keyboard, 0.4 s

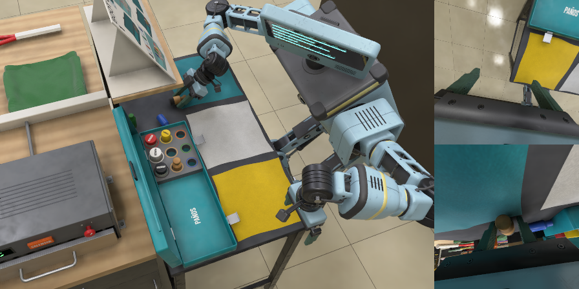R -91 1262 1050, -66 71 -24, 34 0 -94, 43. L 266 1049 467, 0 100 0, -35 0 94, 110. Base. Camera 1278, 4 83 56, 100 -5 0

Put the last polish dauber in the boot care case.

R> f1 x8
